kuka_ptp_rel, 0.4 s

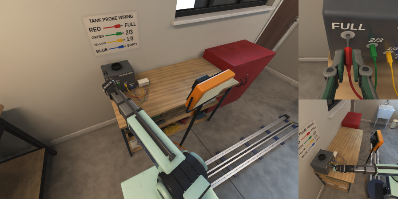R joints -12 89 80 84 156 39 21, 842 110 976, 80 -9 -59, -1 -99 14, 13. Torso joints 635. Base. Camera 27 137 1623, 61 -28 -74, -41 -91 0

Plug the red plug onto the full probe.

PTP_REL {A1 0.44, A2 0.00, A3 11.6, A4 11.6, A5 0.52, A6 -0.14, A7 -0.67}
GRIP(0.4)
